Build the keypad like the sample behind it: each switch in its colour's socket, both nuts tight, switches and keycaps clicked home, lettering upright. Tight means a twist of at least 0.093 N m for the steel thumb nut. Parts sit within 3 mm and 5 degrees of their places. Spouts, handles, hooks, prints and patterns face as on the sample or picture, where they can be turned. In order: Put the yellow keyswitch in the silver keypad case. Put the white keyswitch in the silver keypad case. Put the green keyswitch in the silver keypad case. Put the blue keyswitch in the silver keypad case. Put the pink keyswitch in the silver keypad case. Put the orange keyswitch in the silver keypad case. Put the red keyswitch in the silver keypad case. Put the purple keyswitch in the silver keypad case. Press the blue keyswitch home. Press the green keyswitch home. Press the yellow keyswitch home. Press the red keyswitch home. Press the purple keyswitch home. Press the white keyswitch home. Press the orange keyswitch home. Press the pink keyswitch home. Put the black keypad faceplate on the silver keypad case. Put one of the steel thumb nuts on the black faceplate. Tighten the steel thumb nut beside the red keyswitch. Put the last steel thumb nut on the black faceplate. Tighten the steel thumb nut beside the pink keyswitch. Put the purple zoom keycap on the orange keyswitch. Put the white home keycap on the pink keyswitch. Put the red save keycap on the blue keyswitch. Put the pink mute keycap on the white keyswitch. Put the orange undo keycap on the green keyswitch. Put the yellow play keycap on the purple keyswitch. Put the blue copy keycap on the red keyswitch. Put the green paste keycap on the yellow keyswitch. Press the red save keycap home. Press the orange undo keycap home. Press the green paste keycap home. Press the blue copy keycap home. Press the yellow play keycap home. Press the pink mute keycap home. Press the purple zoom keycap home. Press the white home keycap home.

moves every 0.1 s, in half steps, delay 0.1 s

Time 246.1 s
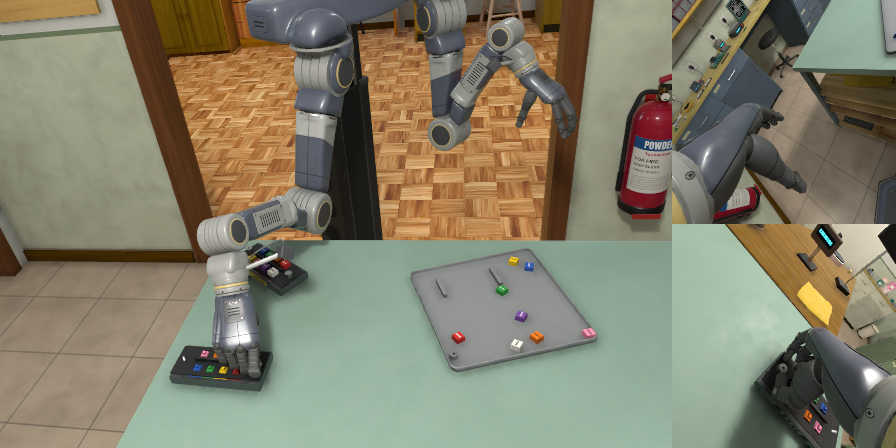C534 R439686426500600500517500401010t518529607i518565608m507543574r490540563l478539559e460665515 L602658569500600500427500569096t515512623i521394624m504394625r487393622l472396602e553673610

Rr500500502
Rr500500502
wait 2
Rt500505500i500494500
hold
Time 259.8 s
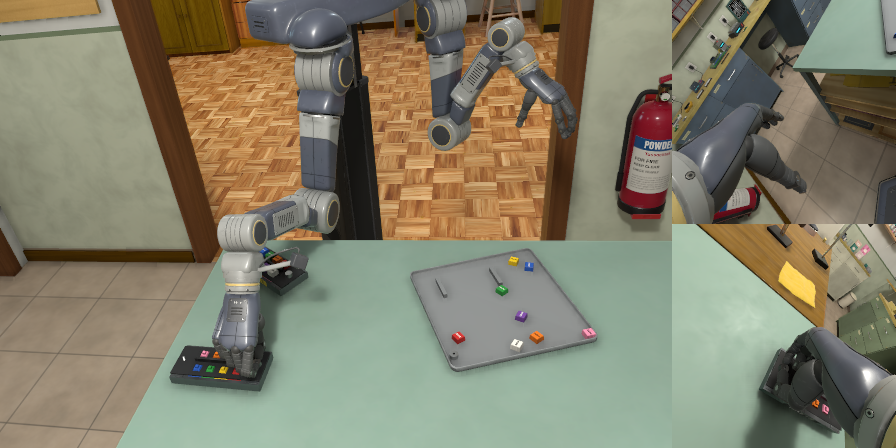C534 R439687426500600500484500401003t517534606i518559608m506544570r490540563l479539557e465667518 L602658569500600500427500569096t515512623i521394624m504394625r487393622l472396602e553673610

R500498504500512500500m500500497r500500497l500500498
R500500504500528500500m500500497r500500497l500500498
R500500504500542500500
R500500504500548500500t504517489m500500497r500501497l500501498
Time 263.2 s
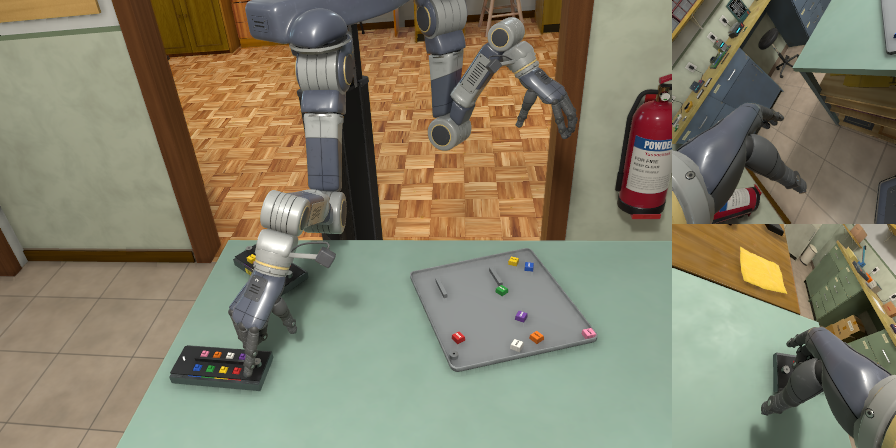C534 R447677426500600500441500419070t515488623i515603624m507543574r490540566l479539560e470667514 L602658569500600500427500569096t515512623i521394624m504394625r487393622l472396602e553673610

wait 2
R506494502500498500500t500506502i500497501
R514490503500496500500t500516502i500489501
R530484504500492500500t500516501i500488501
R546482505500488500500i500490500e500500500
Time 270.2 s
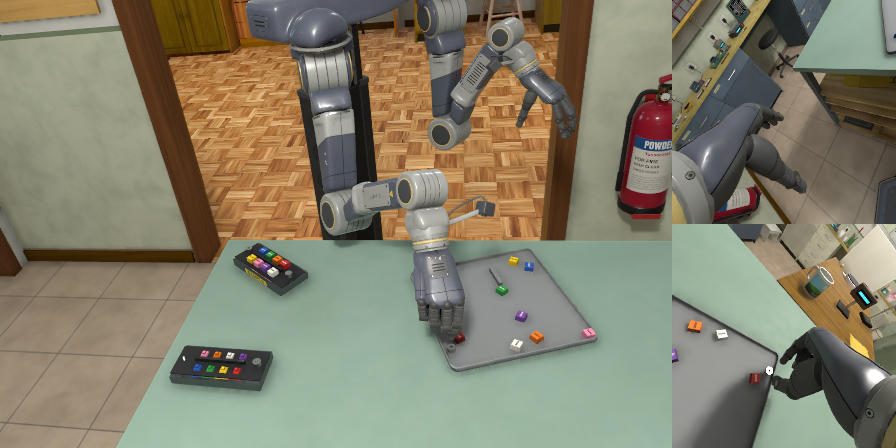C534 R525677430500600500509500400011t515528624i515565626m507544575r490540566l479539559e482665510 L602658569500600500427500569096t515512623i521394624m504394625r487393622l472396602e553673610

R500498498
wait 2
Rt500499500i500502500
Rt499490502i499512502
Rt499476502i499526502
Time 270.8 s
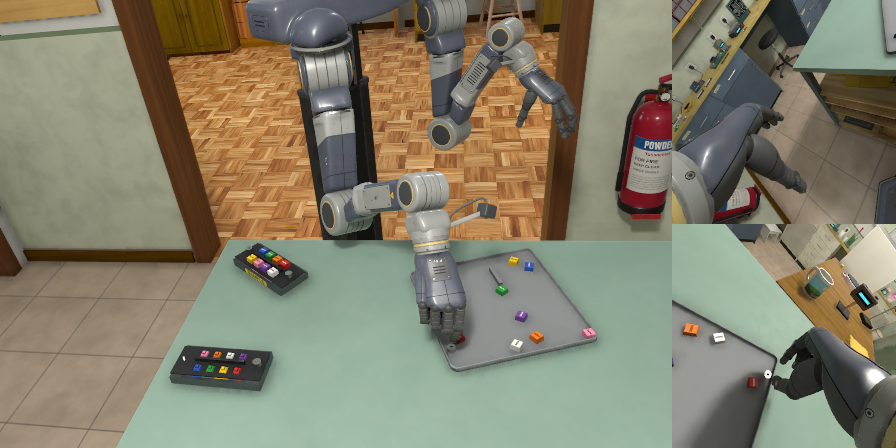C534 R525677429500600500509500400012t515528625i515566626m507544575r490540566l479539559e482665510 L602658569500600500427500569096t515512623i521394624m504394625r487393622l472396602e553673610

Rt500469500i499534499
Rt501469497i501528496
hold
hold
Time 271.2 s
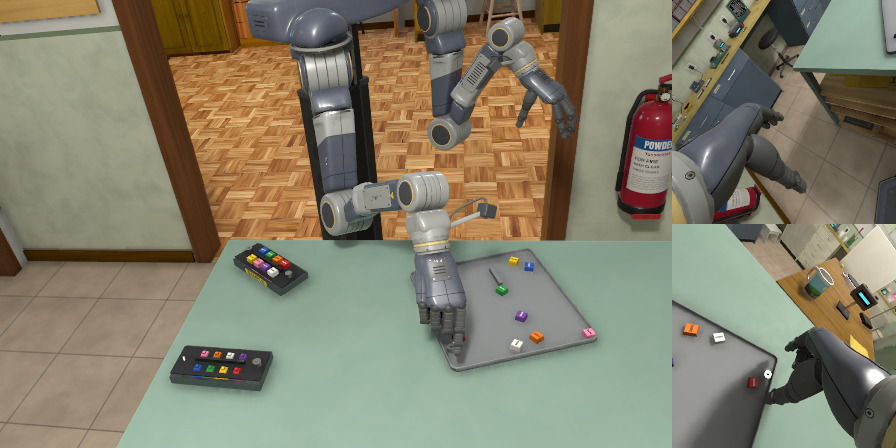C534 R525677429500600500509500400063t515494625i515601625m507544575r490540566l479539559e482665510 L602658569500600500427500569096t515512623i521394624m504394625r487393622l472396602e553673610

hold
hold
Rt500512501i500492501
Rt500516501i500489502
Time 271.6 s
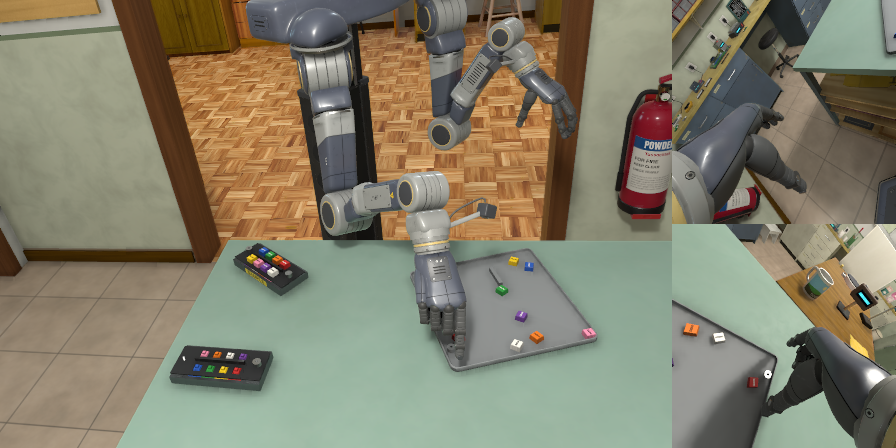C534 R525677429500600500509500400068t515490624i515603624m507544575r490540566l479539559e482665510 L602658569500600500427500569096t515512623i521394624m504394625r487393622l472396602e553673610

R500496502t500514499i500488501
Rt500510494i500487493
Rt500511486i500489489
Rt501510484i501488483
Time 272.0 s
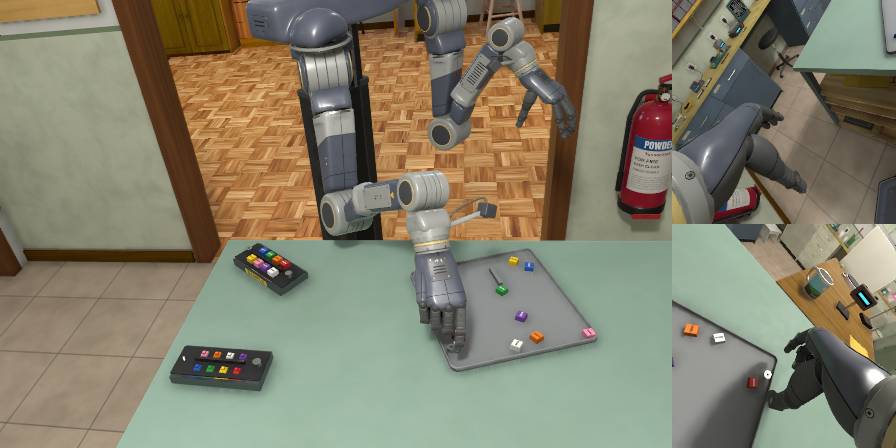C534 R525677429500600500509500400040t516509619i515584620m507544575r490540566l479539559e482665510 L602658569500600500427500569096t515512623i521394624m504394625r487393622l472396602e553673610

Rt501509488i501490488
Rt501512494i501490493
Ri501490498
Rt501510499i501492500
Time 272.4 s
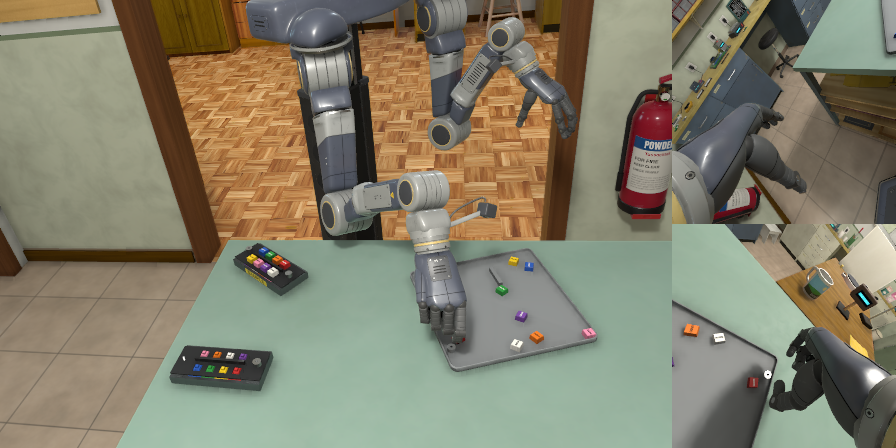C534 R525677429500600500509500400020t517523607i517572608m507544575r490540566l479539559e482665510 L602658569500600500427500569096t515512623i521394624m504394625r487393622l472396602e553673610

Rt500502499i501497499m500500498r500500499l500500499
Rt499496500i500497500m500500499r500500501l501500500
Rt500503500i500497500r500500501
Rt500502499i501494498m500500499r500500499l501500500
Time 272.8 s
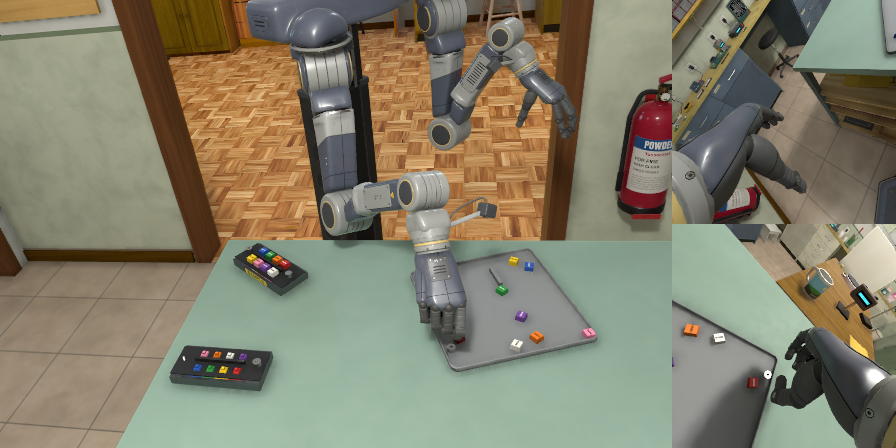C534 R525677429500600500509500400016t517524607i517567608m507544574r490540566l479539559e482665510 L602658569500600500427500569096t515512623i521394624m504394625r487393622l472396602e553673610

Rt500501500i500498500m500500501r500501500
Rt500501500i500499500r500501500
Rt501507498i501494498m500500499r500500499l500500499
Rt501502500i500500501m499500500r500499500l500500501
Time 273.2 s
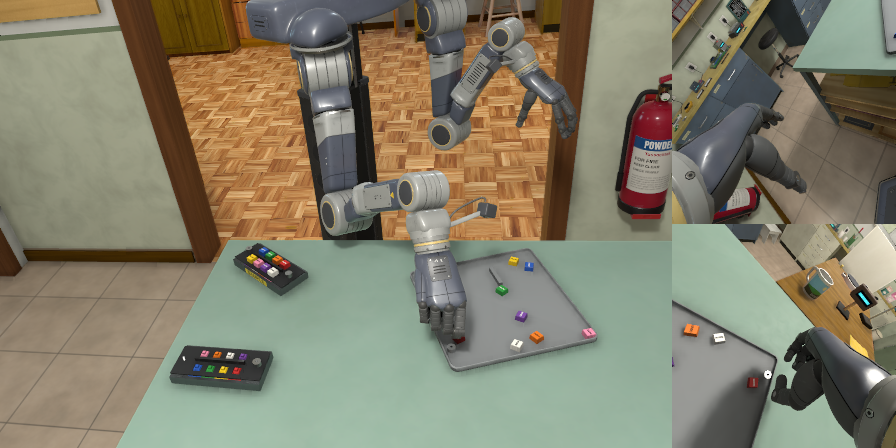C534 R525677429500600500509500400007t517530605i518561606m507543573r490540565l479539559e482665510 L602658569500600500427500569096t515512623i521394624m504394625r487393622l472396602e553673610

Rt501504499i501496499m500500499r500500499l500501500
Rt500499501i499504502m500500501r500500501l500500501
Rt500499501
hold
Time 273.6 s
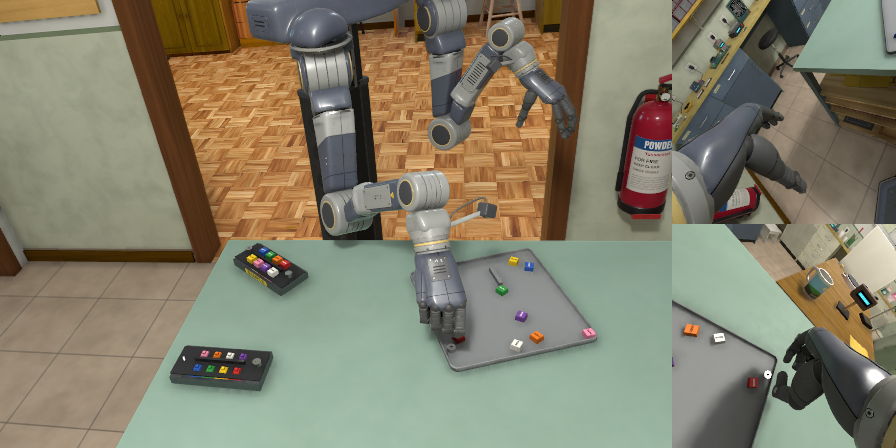C534 R525677429500600500509500400008t518530606i518563608m506543574r490540566l479539560e482665510 L602658569500600500427500569096t515512623i521394624m504394625r487393622l472396602e553673610

R498496502
hold
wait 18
R500500502
R500504502
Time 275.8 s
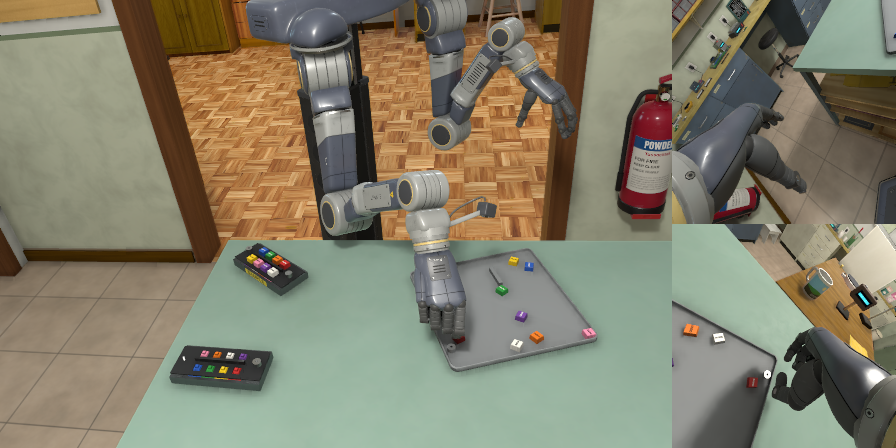C534 R525677429500600500509500400010t518529606i517565608m506543574r490540566l479539560e482665510 L602658569500600500427500569096t515512623i521394624m504394625r487393622l472396602e553673610

R500518502
R500538502
R498544502
R498532502
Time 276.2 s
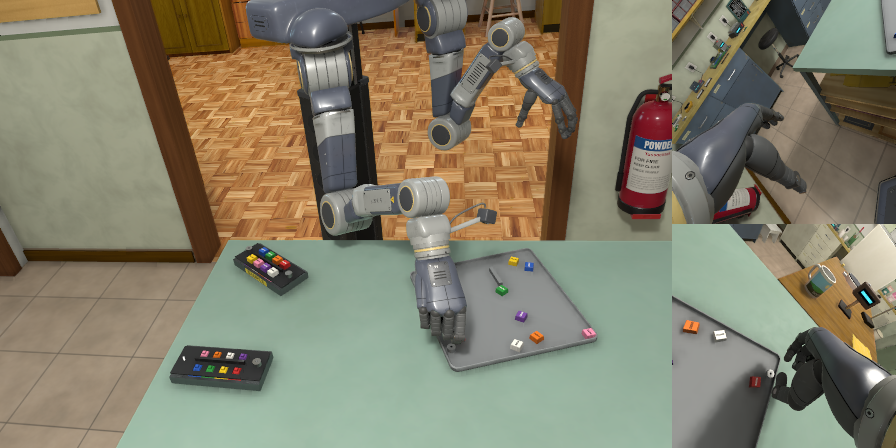C534 R525683429500600500509500400010t518529606i517565608m506543574r490540566l479539560e482667513 L602658569500600500427500569096t515512623i521394624m504394625r487393622l472396602e553673610

R500516502
R500506502
hold
hold
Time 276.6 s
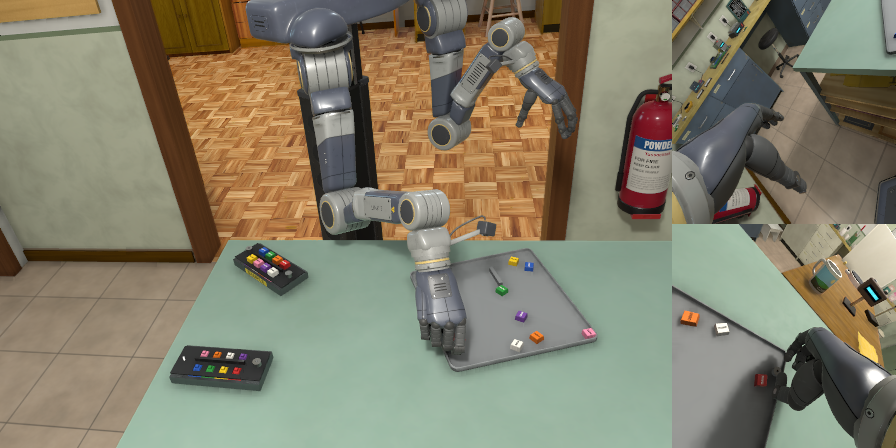C534 R525686429500600500509500400010t518529606i517565608m506543574r490540566l479539560e482667514 L602658569500600500427500569096t515512623i521394624m504394625r487393622l472396602e553673610

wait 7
R498502502
R498508504
R498518504
R500522502
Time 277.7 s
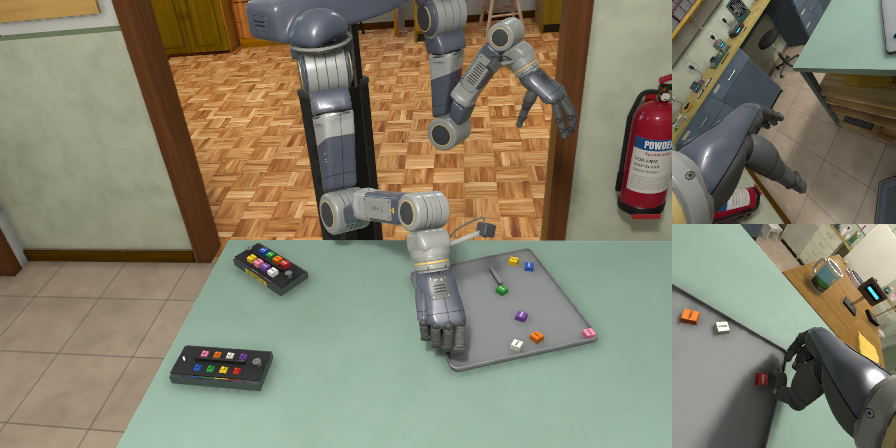C534 R525688429500600500509500400010t518529606i517565608m506543574r490540566l479539560e481668515 L602658569500600500427500569096t515512623i521394624m504394625r487393622l472396602e553673610

R500518502
R500512502
hold
hold
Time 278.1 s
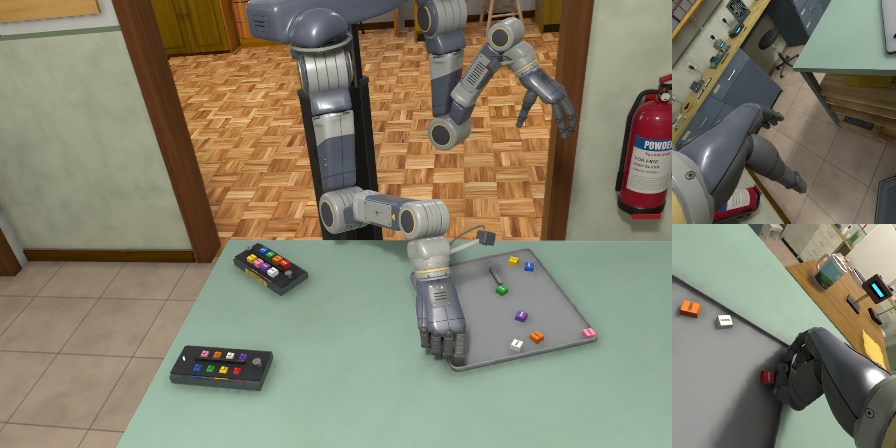C534 R525692429500600500509500400010t518529606i517565608m506543574r490540566l479539560e481668517 L602658569500600500427500569096t515512623i521394624m504394625r487393622l472396602e553673610

hold
Rt500505500i501495500
hold
Ri501495500
Ri500495500
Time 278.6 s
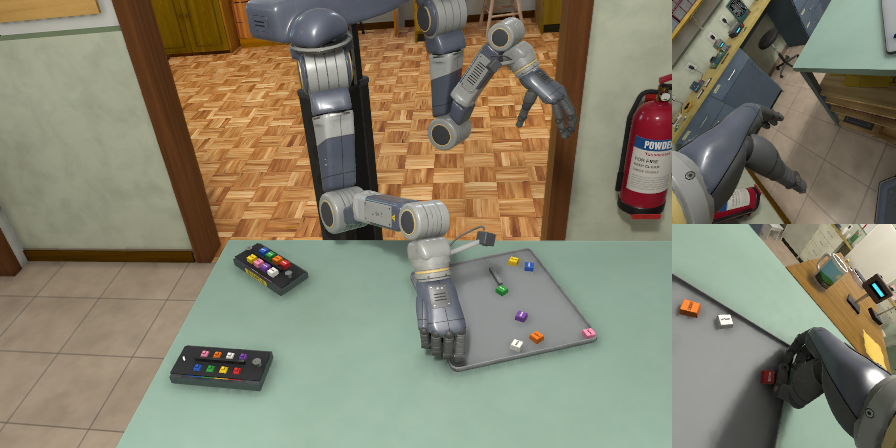C534 R525692429500600500509500400004t518533607i518561608m506543574r490540566l479539560e481668517 L602658569500600500427500569096t515512623i521394624m504394625r487393622l472396602e553673610

Rt500498499i500498499
Rt500501498i500497497m500500498r500500498l500501498
Rt501504497i501495496m500500497r500500497l501500497
Ri501496498m500500497
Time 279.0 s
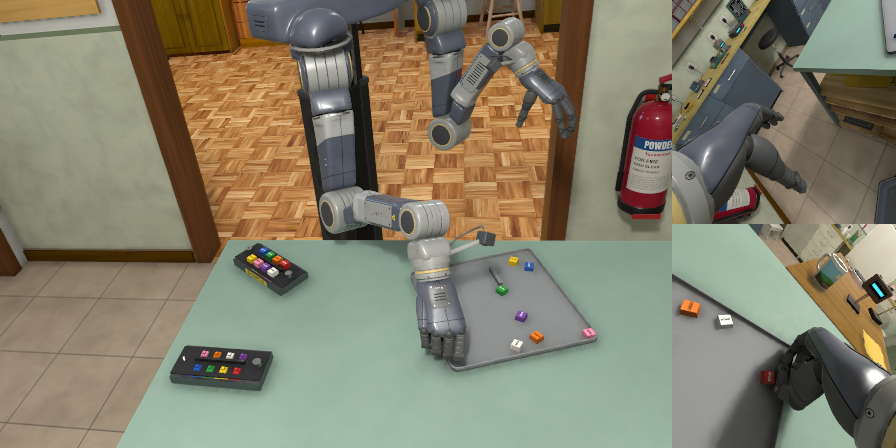C534 R525692429500600500509500400003t518533606i518559607m507543572r490540565l479539558e481668517 L602658569500600500427500569096t515512623i521394624m504394625r487393622l472396602e553673610

Rt501506498i501495498m500500497r500500497l501500497
Ri501494498m500500497r500500497
Rm500500497l500500498
Rm500500497r500500497l500500498
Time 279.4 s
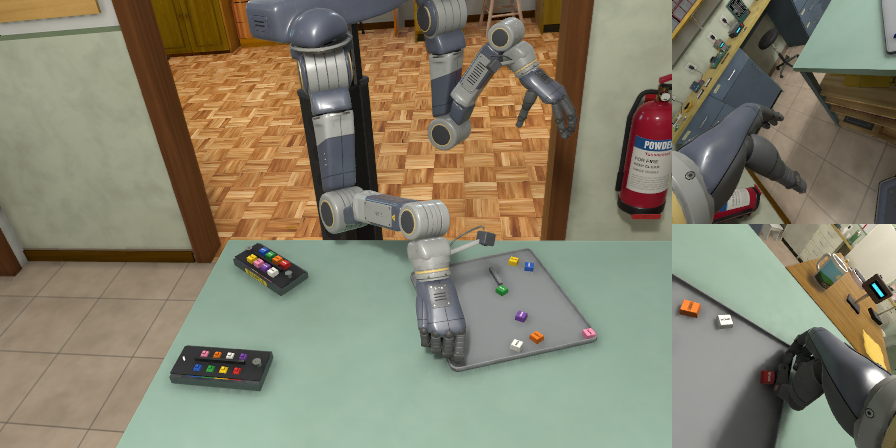C534 R525692429500600500509500400003t518533606i518559608m507544569r490540561l479539555e481668517 L602658569500600500427500569096t515512623i521394624m504394625r487393622l472396602e553673610

hold
R498494502m500500497r500500497l500501498
R498486502
R488466501t500506497m500500497r500501498l500501498e493496486
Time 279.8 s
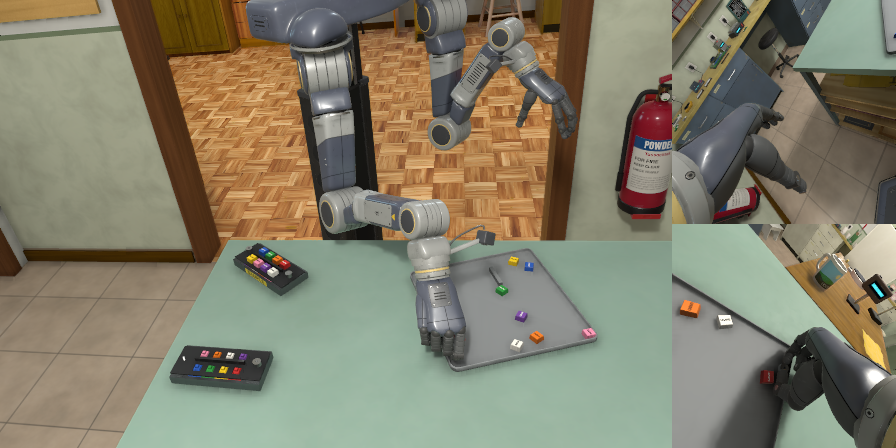C534 R524690429500600500509500400003t518533606i518559608m507544565r491540558l479540553e481668516 L602658569500600500427500569096t515512623i521394624m504394625r487393622l472396602e553673610

R470442502500498500500
R440434504500494500500
R408446506500490500500m500501499r499501499l500501499
R386468508500488500500
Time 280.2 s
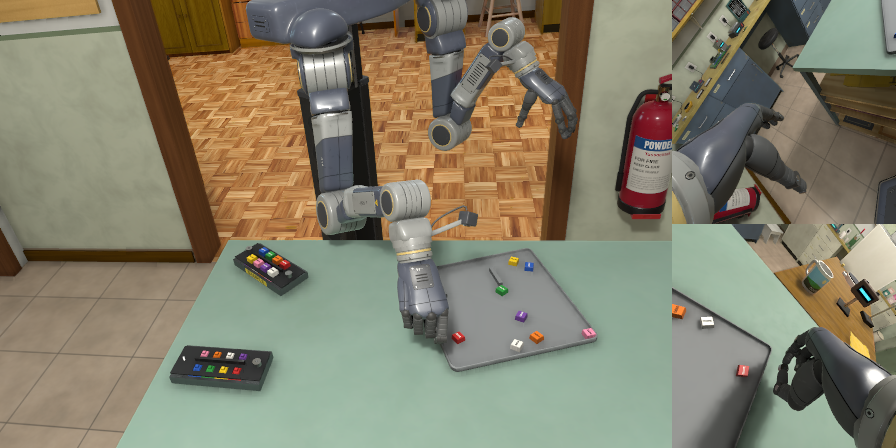C534 R512678430500600500513500401003t518534606i518559608m507544563r490541557l478541551e478668515 L602658569500600500427500569096t515512623i521394624m504394625r487393622l472396602e553673610

R380486506500488500500
R380496506500488500500r500502499
R382498506500488500500
R380498506500488500500
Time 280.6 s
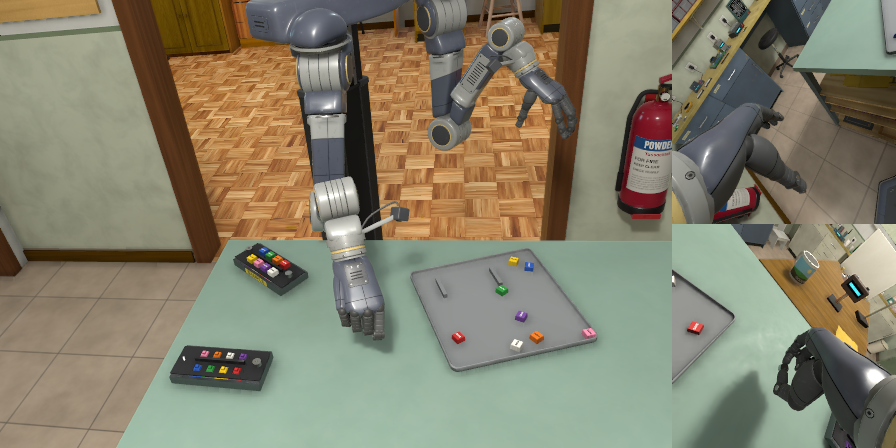C534 R485677431500600500522500402003t518534606i518559608m507545563r490543556l478542551e472669519 L602658569500600500427500569096t515512623i521394624m504394625r487393622l472396602e553673610

R380498506500488500500
R380498506500488502500
R380498506500488502500
R382498508500488500500e453482483
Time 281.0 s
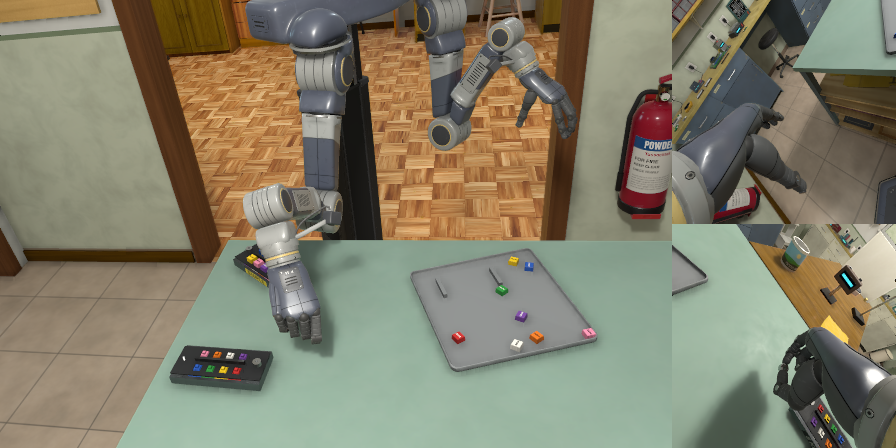C534 R458677431500600500531500405003t518534606i518559608m507545563r490543556l478542551e465667517 L602658569500600500427500569096t515512623i521394624m504394625r487393622l472396602e553673610

R382498508500488500500
R380498508500488502500
R380498506500488502500
R382500506500488500500
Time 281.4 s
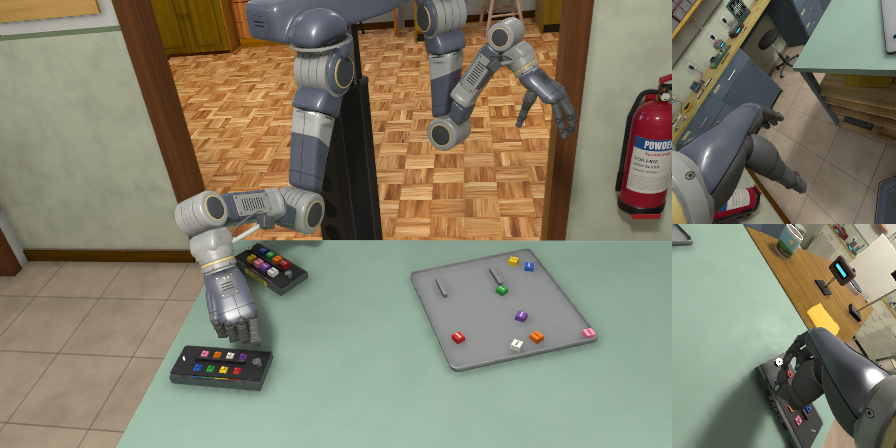C534 R432677432500600500540500408003t518534606i518559608m507545563r490543556l478542551e453661512 L602658569500600500427500569096t515512623i521394624m504394625r487393622l472396602e553673610

R382500508500488500500
R392508507500490500500
R412524506500492502500
R444532506498494502500
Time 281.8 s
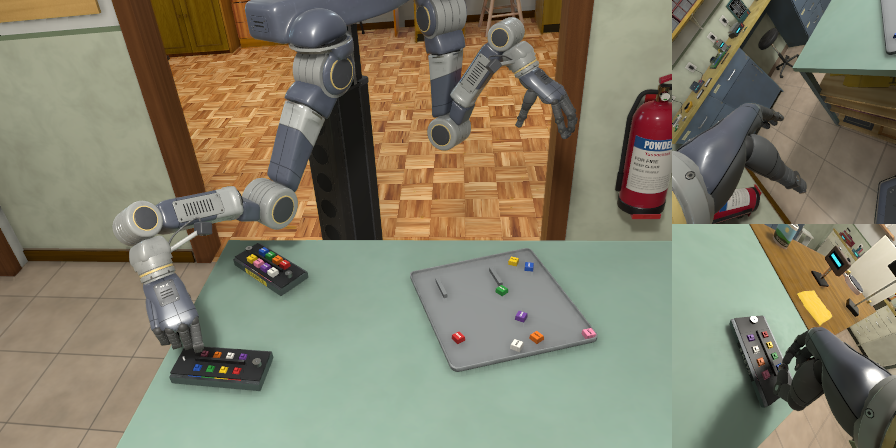C534 R407681433501600501548500412003t518534606i518559608m507545563r490543556l478542551e441652507 L602658569500600500427500569096t515512623i521394624m504394625r487393622l472396602e553673610

R474526504
R492514503
R500504502500500500500
hold
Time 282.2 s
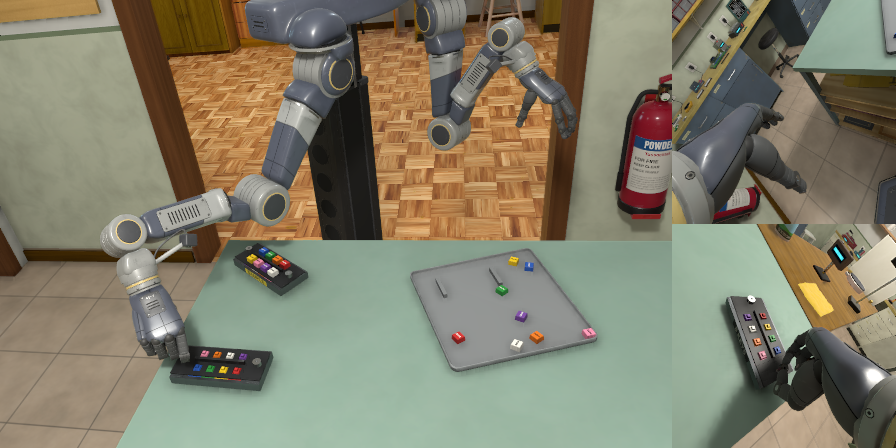C534 R405684433501600500548500412003t518534606i518559608m507545563r490543556l478542551e440651507 L602658569500600500427500568096t515512623i521394624m504394625r487393622l472396602e553673610

hold
hold
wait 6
R498500502
R498502502
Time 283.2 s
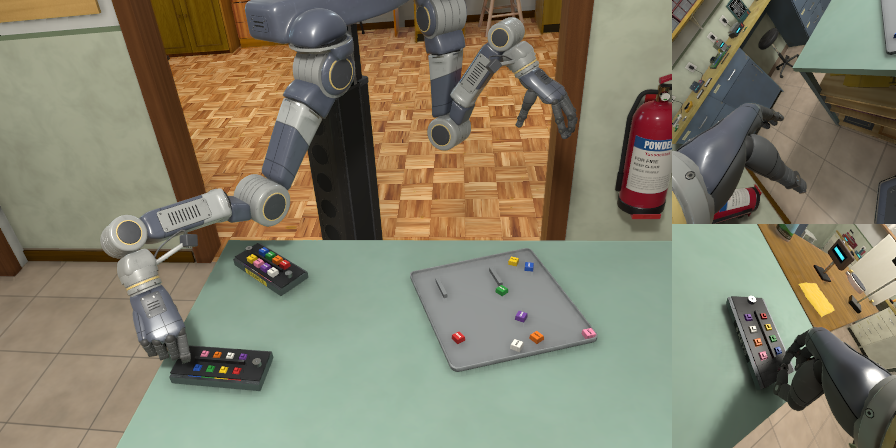C534 R405684433501600500548500412003t518534606i518559608m507545563r490543556l478542551e440651507 L602658569500600500427500569096t515512623i521394624m504394625r487393622l472396602e553673610

R498506502
R500508502
R500506502
R500504502
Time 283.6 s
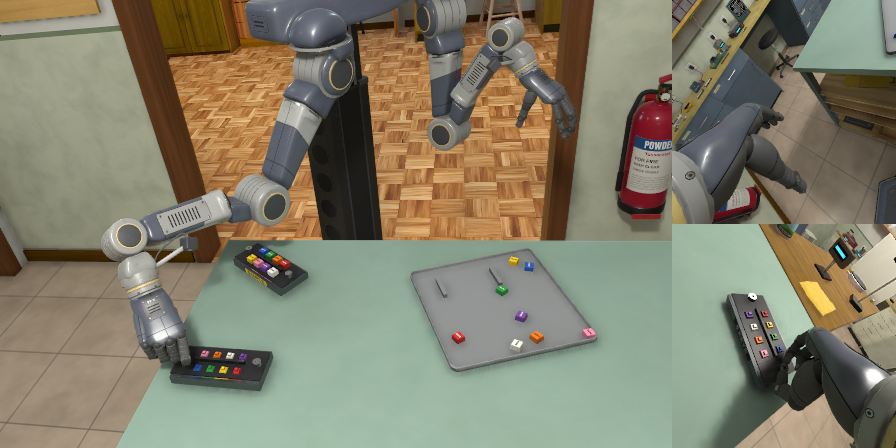C534 R405686433501600500548500412003t518534606i518559608m507545563r490543556l478542551e440651507 L602658569500600500427500569096t515512623i521394624m504394625r487393622l472396602e553673610

hold
hold
R500500502500510500500
R500500502500524500500
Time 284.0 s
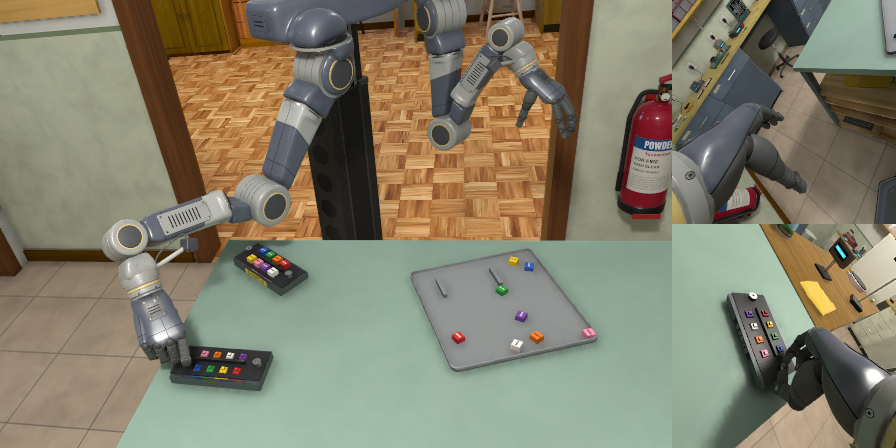C534 R405686433500600500546500411003t518534606i518559608m507545563r490543556l478542551e440652508 L602658569500600500427500569096t515512623i521394624m504394625r487393622l472396602e553673610

R500500502500550500500t500505498i501493496
R500502502500574500500
R500502504500590500500
R498502504500596500500
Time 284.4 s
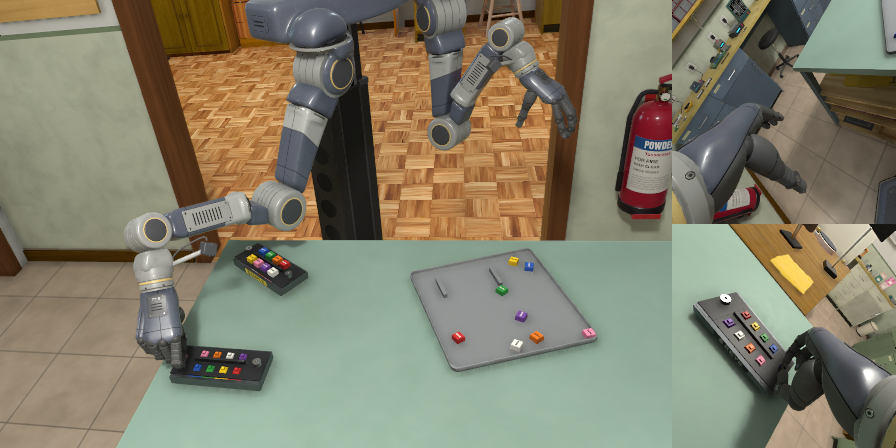C534 R405686433501600500496500400003t517534606i518559608m507545563r490543556l478542551e450660513 L602658569500600500427500568096t515512623i521394624m504394625r487393622l472396602e553673610

R500502504500598500500
R500500504500598500500
R500502504500598500500e530508494
R500502504500598500500
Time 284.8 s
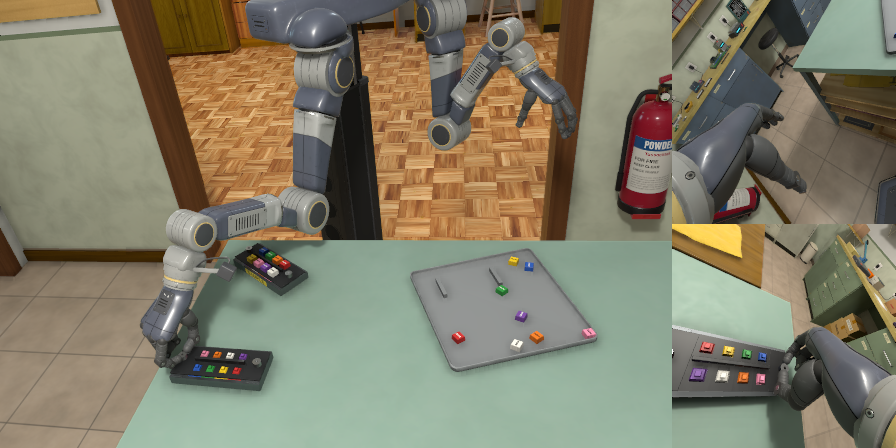C534 R405686433501600500430500429003t517534606i518559608m507545563r490543556l478542551e460664514 L602658569500600500427500569096t515512623i521394624m504394625r487393622l472396602e553673610

R500500504500598500500
R500500504500598500500
R500500504500598500500
R500500504502598500500
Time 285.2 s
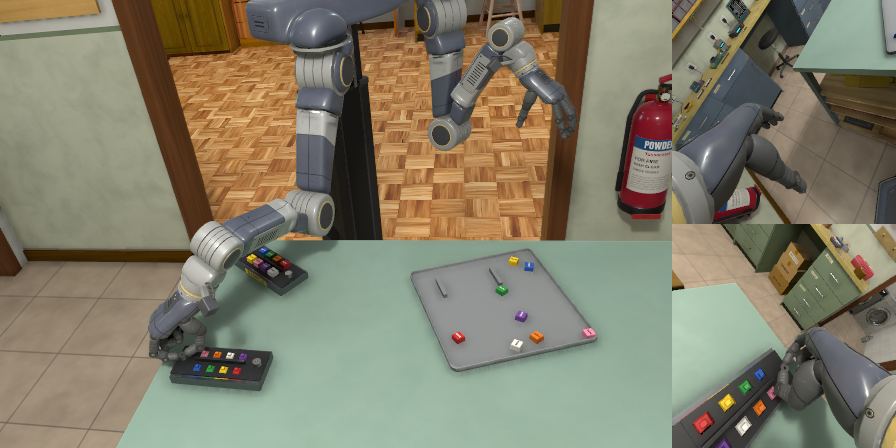C534 R405686434501600499400501496003t517534606i518559608m507545563r490543556l478542551e463660503 L602658569500600500427500569096t515512623i521394624m504394625r487393622l472396602e553673610

R500500504502594500500
R502500504500584502500
R502500504500560502500
R500500504500534500500
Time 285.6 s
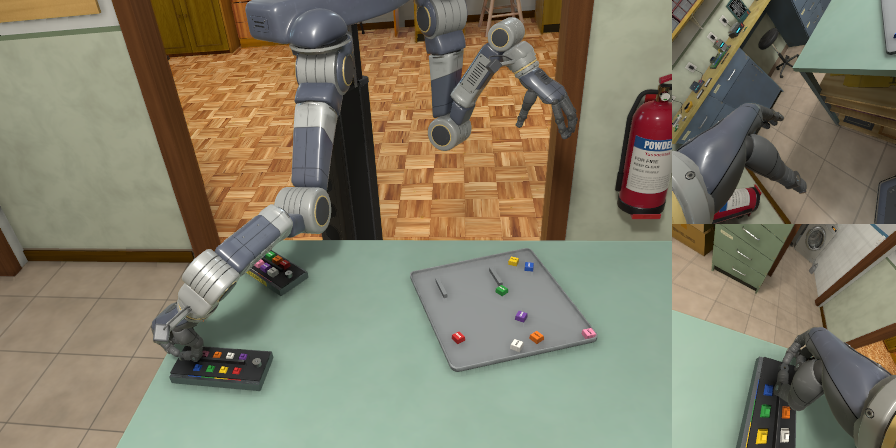C534 R405686434499600500416499554003t517534606i518559608m507545563r490543556l478542551e462647490 L602658569500600500427500569096t515512623i521394624m504394625r487393622l472396602e553673610

R500500504500514498500
hold
hold
R500498502t501503499i501495497
R500496502500494500500t500501500i500498499
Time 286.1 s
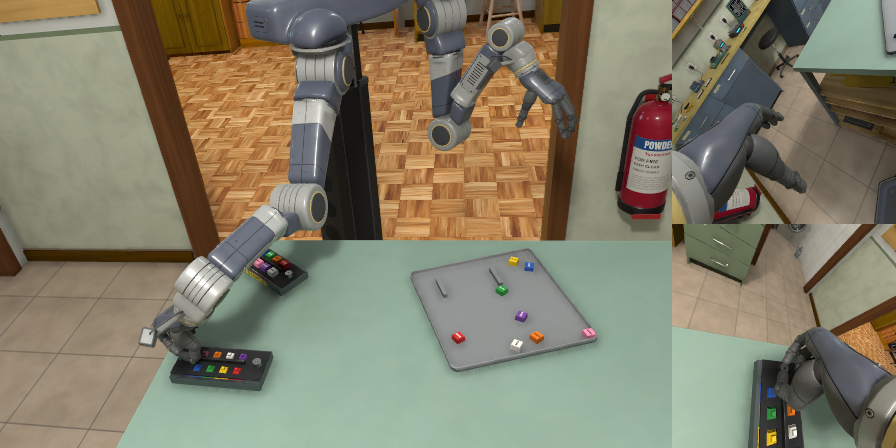C534 R405686434500600500419500559003t517534606i518559608m507545563r490543556l478542551e461645488 L602658569500600500427500568096t515512623i521394624m504394625r487393622l472396602e553673610

R500494502498476500500t500499500i500501500
R500494502498454500500t500497500i500502500
R500496502500430500500t500496500i500504500e504554558
R498496500500410500500t500497500
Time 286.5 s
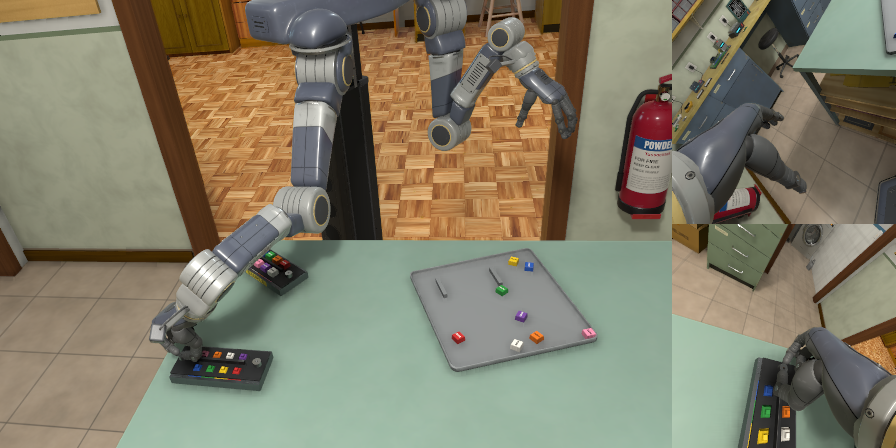C534 R405685434500600500407500537006t517532606i518560608m507545563r490543556l478542551e462653496 L602658569500600500427500569096t515512623i521394624m504394625r487393622l472396602e553673610

R498498500500402500500i500504500m500499502r500499502l500499501
R500498502500402500500i499502500m500499506r500498504l500499503
R500498502498402500500m500500507r500499503l500499503
R500498502498400500500m500500506r500499506l501499505
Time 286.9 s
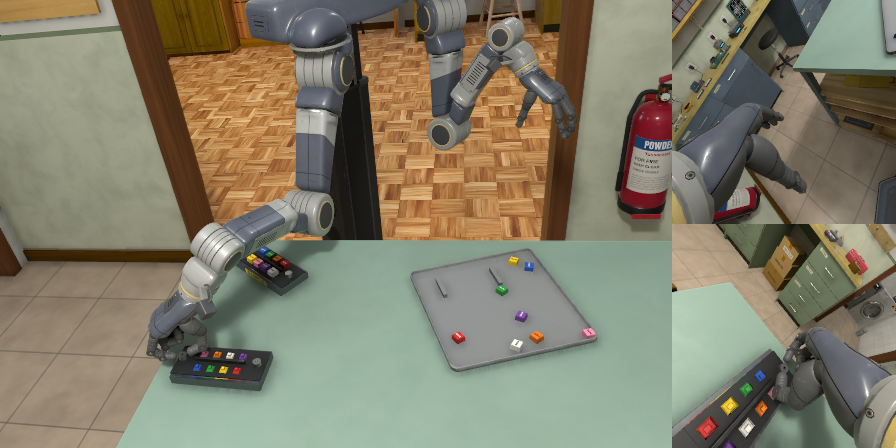C534 R405685433501600500406501465009t517530606i518564608m507543567r490541558l478541553e462663510 L602658569500600500427500569096t515512623i521394624m504394625r487393622l472396602e553672610

R498498502500400500500m500500506r500499505
R498498502500402500500r500500504l500500503e463500519
R498500500498402500500r500500502l500500502
R498500502500400500500r500500502l500500502
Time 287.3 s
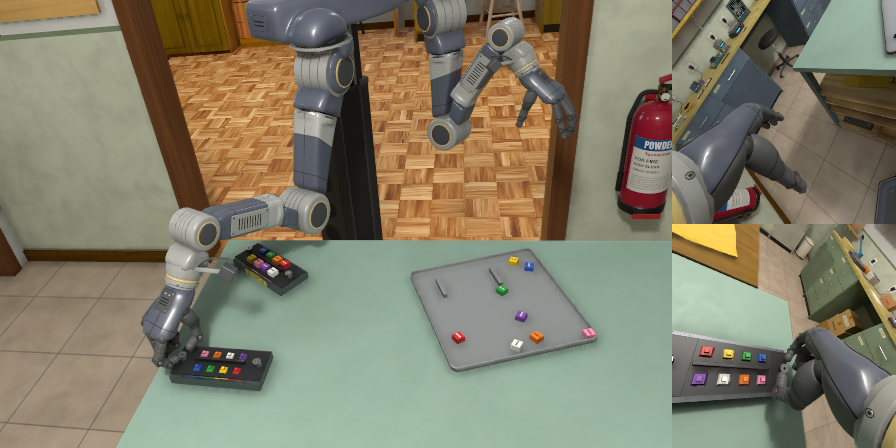C534 R405685433500600501456500410009t518530606i518564608m507543573r490541564l478540557e455663514 L602658569500600500427500569096t515512623i521394624m504394625r487393622l472396602e553673610

R498498502500400498500
R500498502500402498500
R500498502498414500500
R498500502498432500500r500500501l501499501
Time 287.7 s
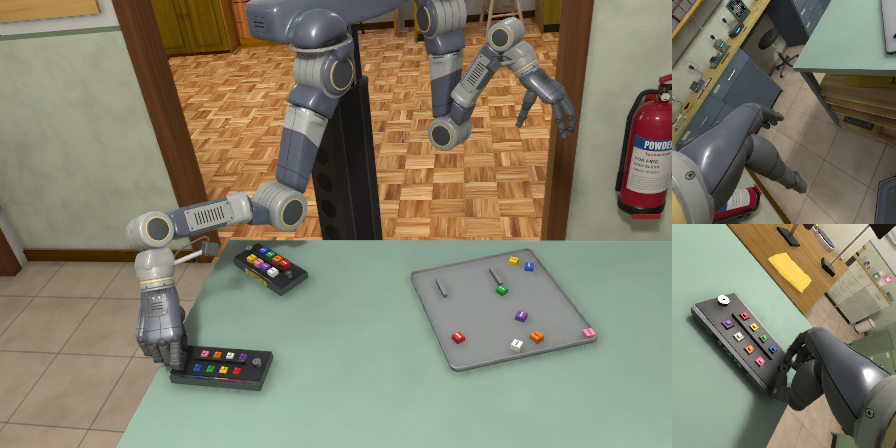C534 R405685433500600500529500404009t518530606i518564608m507543574r490541565l478540559e443654509 L602658569500600500427500569096t515512623i521394624m504394625r487393622l472396602e553673610

R500500502500460498500
R500500504500484500500
R500500504500494500500
hold
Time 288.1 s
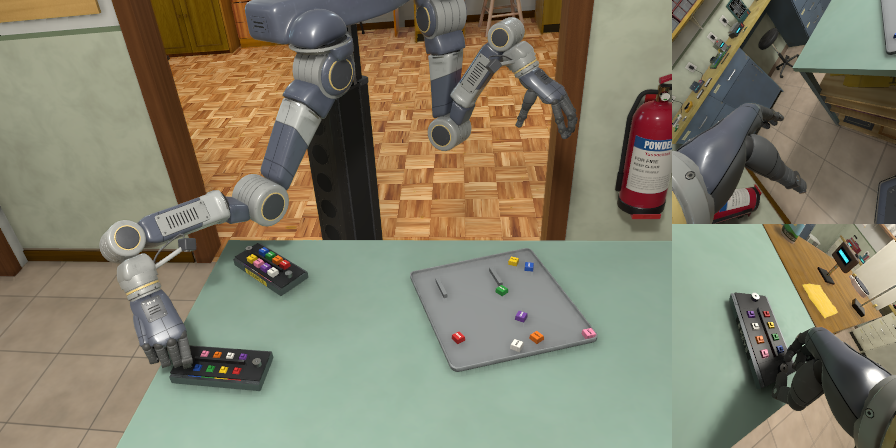C534 R405686433500600500553500415009t518530606i518564608m507543574r490541566l479539560e439650507 L602658569500600500427500569096t515512623i521394624m504394625r487393622l472396602e553673610

hold
hold
Rt500505501i501495500
hold
Rt500504500i501495500
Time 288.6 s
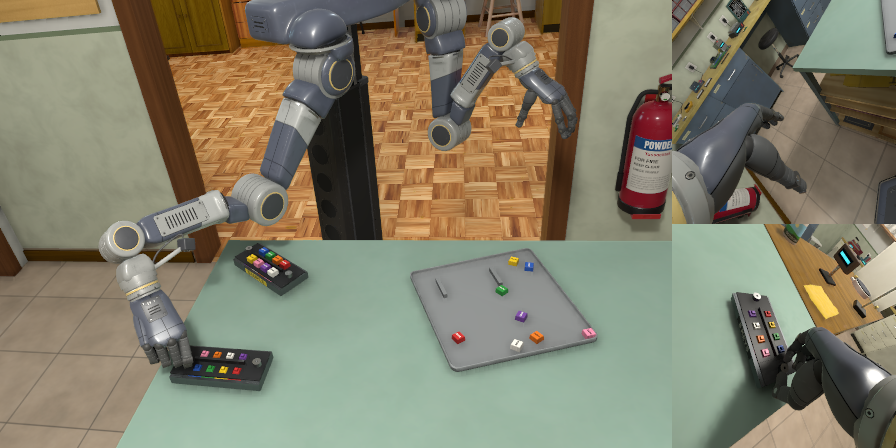C534 R405686433500600500553500415005t518533607i518561608m507543574r490541566l479539560e439650507 L602658569500600500427500569096t515512623i521394624m504394625r487393622l472396602e553673610

Rt500498500i500495500
Rt500499499i500498499
Rt500501498i500497498m500500499r500500498l500501498
Rt501505497i501496496m500500497r500500497l500500497
Rt501504498i501497498
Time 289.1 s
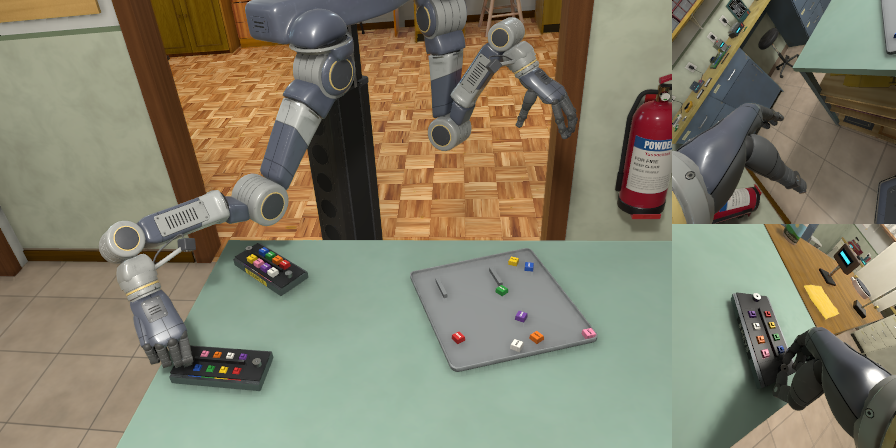C534 R405686433500600500553500415004t517532606i518559608m507543573r490541565l479539559e439650507 L602658569500600500427500569096t515512623i521394624m504394625r487393622l472396602e553673610

R500498502500506500500t500504499i501495498m500500497r500500497l501500497
R500498502500516500500t500502500i501496499m500500497r500500497
R500498502500536500500m500500497l501501498
R498500502500564500500m500500497r500500497l500501498
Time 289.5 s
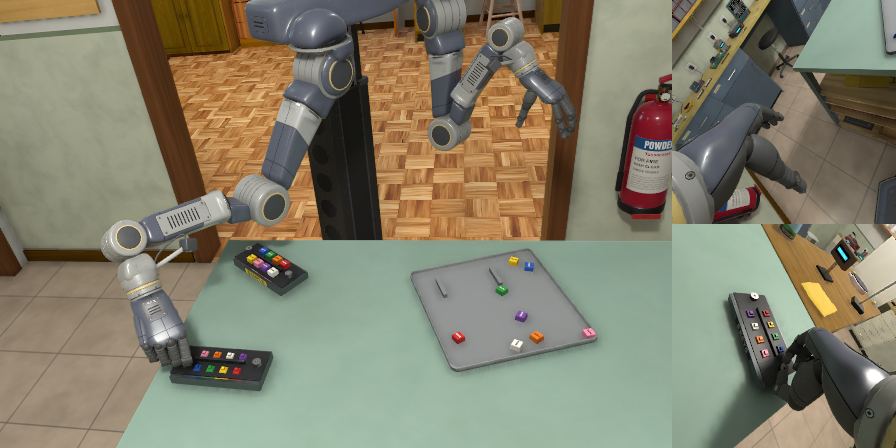C534 R405686433500600500545500411003t518533606i519559608m507544569r490540562l479539555e442653508 L602658569500600500427500569096t515512623i521394624m504394625r487393622l472396602e553673610

R498500504500586500500r500501498
R500500504500596502500t500503499i500496498m500501498
R500500504500598500500t500503498i500495497m500501498r499501498l500501499
R500500504500598500500t501504498m500501498l500501498
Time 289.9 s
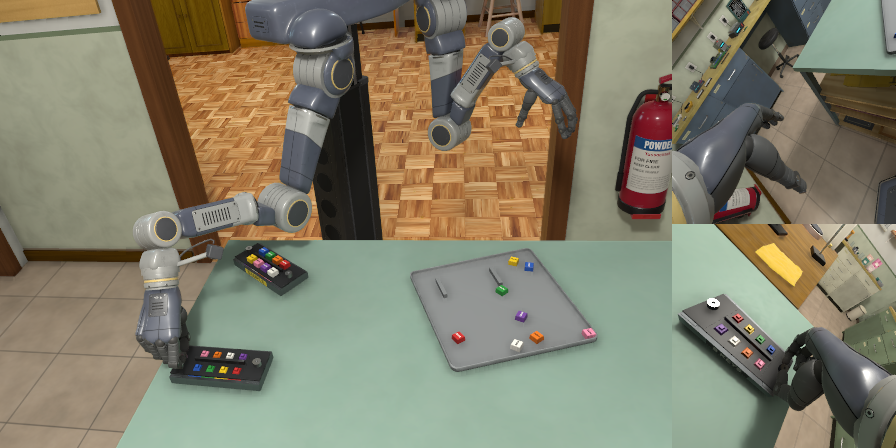C534 R405686433500600500472500404004t517533606i518559608m507544566r490541559l479540554e454663514 L602658569500600500427500568096t515512623i521394624m504394625r487393622l472396602e553673610

R500500506500600500500i501494497m500500497r499501498
R500500506500600500500t501505498i501493497m500500498r500501498e527502490
R500500504502600500500i501493496l500501499
R500500504502600502500r500501498
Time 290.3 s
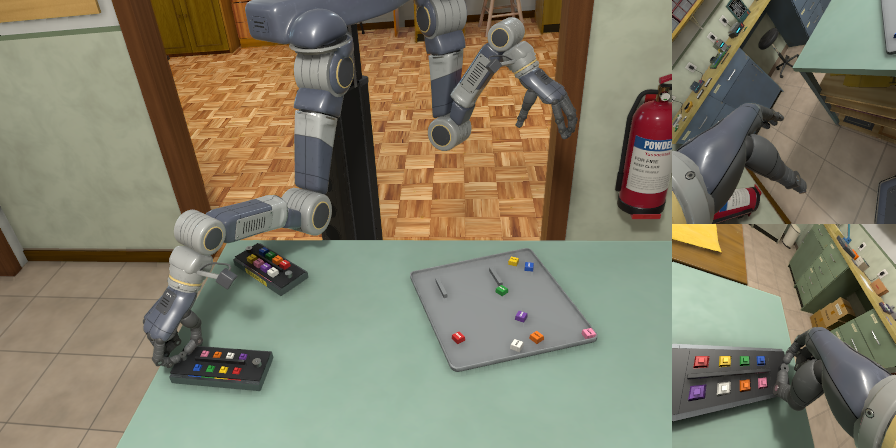C534 R405686433501600500419500442004t518533606i518559608m507545564r490542557l479541552e461663511 L602658569500600500427500569096t515512623i521394624m504394625r487393622l472396602e553673610

R502500504500600502500m500501499
R502500504500600500500
R502500504500598500500
R502500504500592500500
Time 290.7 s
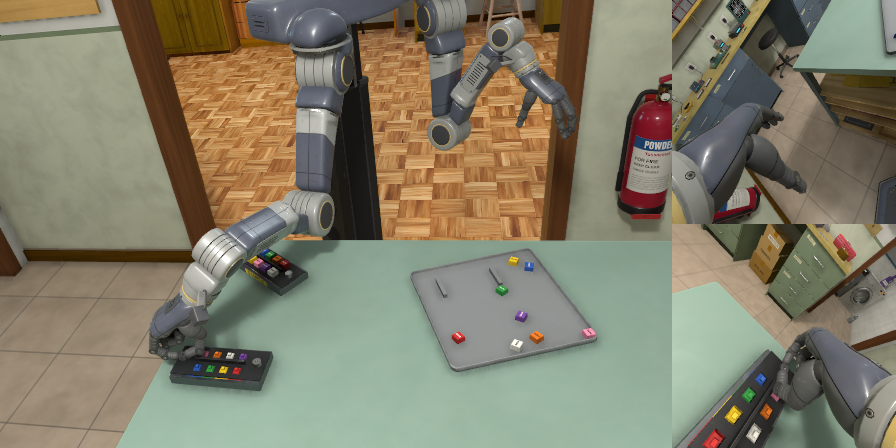C534 R405686434500600500403500523004t518533606i518559608m507545563r490543556l478542551e463655497 L602658569500600500427500569096t515512623i521394624m504394625r487393622l472396602e553673610

R502498504500574500500
R502498504500546500500
R502498504500524500500
hold
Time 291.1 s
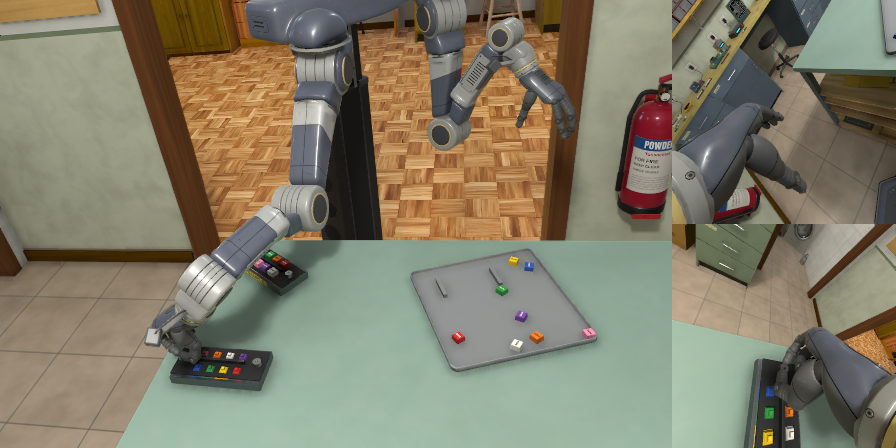C534 R405686434499600500419499559004t519533606i518559608m507546563r490543556l478542551e461645488 L602658569500600500427500569096t515512623i521394624m504394625r487393622l472396602e553673610

hold
R500496502t499504498i501495497
R500494502498494498500t500501499i501498499
R500494502498476500500t500499500i500501500
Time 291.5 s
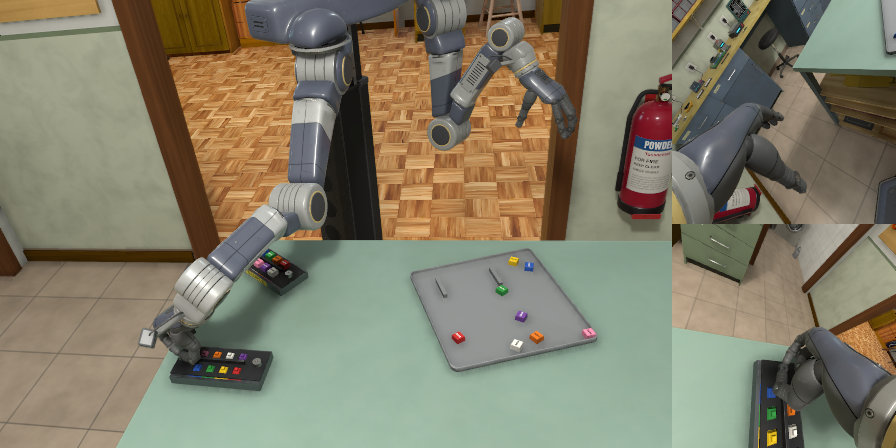C534 R405686434500600501420499560004t518533606i518559608m507546563r490543556l478542551e461645488 L602658569500600500427500568096t515512623i521394624m504394625r487393622l472396602e553673610

R500492502498454500500t500497501i499502500
R500494500500428500500t500496501i499504500e504556556
R498498500500410500500t500497500i499505500m500500501r500500501l500500501
R498500502500402500500m500499505r500498504l500498503
